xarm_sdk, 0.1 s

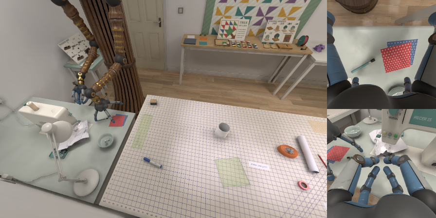R 567 -93 937, 84 36 -41, 1 -77 -64, 24, tips 0 -22 179, 22 0 179, 0 22 178, -21 0 179. L 573 183 857, -15 15 -98, -69 69 21, 195, tips 0 137 159, 138 0 162, 0 -138 162, -138 0 162. Base. Camera 1219 893 1811, -63 -17 -76, -23 97 -4
right.set_servo_cartesian([566.7, -93.4, 937.5, -122.7, -40.2, -44.5])
right.set_gripper_position(104)
right.move_thumb(0.0, -21.9, 178.6)
right.move_index(22.1, -0.1, 178.8)
right.move_middle(-0.2, 21.7, 178.5)
right.move_ring(-21.4, 0.3, 179.0)
left.set_servo_cartesian([573.2, 183.1, 857.0, 167.8, -0.1, -134.8])
left.set_gripper_position(850)
left.move_thumb(0.0, 136.5, 158.6)
left.move_index(138.4, 0.0, 161.8)
left.move_middle(0.1, -138.3, 161.6)
left.move_ring(-138.1, 0.0, 161.9)
base.move(0.0, 0.0, 0.0)

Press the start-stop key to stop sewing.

right.set_servo_cartesian([562.9, -95.0, 942.9, -122.1, -40.3, -44.9])
right.set_gripper_position(105)
right.move_thumb(0.0, -21.7, 178.5)
right.move_index(21.5, 0.0, 178.1)
right.move_middle(-0.3, 21.8, 178.5)
right.move_ring(-22.2, -0.1, 179.2)
left.set_servo_cartesian([573.8, 183.0, 856.8, 167.8, -0.1, -134.8])
left.move_thumb(0.0, 137.1, 158.2)
left.move_index(138.8, 0.1, 161.1)
left.move_middle(0.1, -138.2, 161.1)
left.move_ring(-138.3, 0.0, 161.7)
base.move(0.2, 0.0, 0.0)
